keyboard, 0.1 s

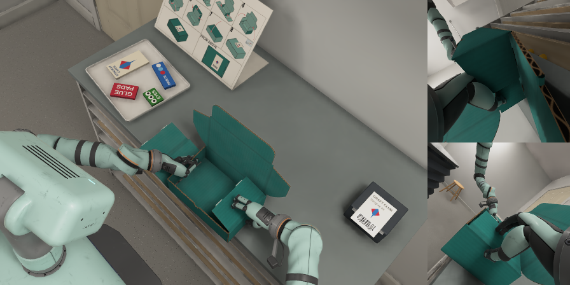R 116 1025 418, -36 87 34, -63 -49 60, 45, tips 13 11 105, 17 68 105, 3 69 105. L -14 1058 601, 64 37 67, -73 1 69, 0, tips 11 -34 103, 14 -43 105, 6 -38 53. Base. Camera 1110, 3 85 53, 100 -4 0

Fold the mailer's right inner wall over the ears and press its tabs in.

R> a1 f5 w1 k2 l2 x1 middle 0 -1 0
